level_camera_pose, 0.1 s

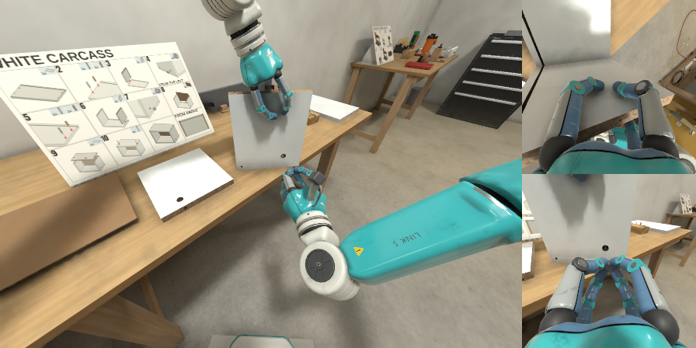R 78 279 308, -11 1 99, 71 70 7, 10, tips 0 -11 123, 11 0 123, 0 12 123, -12 0 123. L 37 159 394, 42 91 5, 55 -30 78, 18, tips 0 16 122, 18 0 122, 0 -16 122, -15 0 123. Base. Head 2 42. Camera 324, 0 67 74, 100 0 0
R520570327489501599571570507010t500500500i500500500m500500500r500500500 L509540348542591505555470578018t500500500i500500500m500500500r500500500 B500500500 E500500

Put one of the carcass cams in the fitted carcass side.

R519570328489501599571570507000t500506497i492498496m498492496r509498496 L509542348542591505555470578004t501465470i454500447m502544448r544500444
